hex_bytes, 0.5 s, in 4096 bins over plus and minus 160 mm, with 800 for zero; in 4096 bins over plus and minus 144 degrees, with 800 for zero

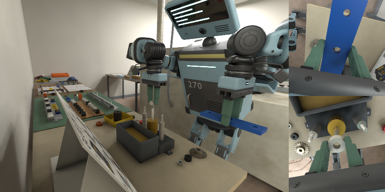R 41 174 621, 0 100 0, -60 0 80, 29. L 249 161 396, -2 100 0, -82 -2 -58, 44. Base. Camera 369, 0 24 97, 100 -2 0

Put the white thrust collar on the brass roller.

806804A1C800800800CF4800800800800800800B36800800800
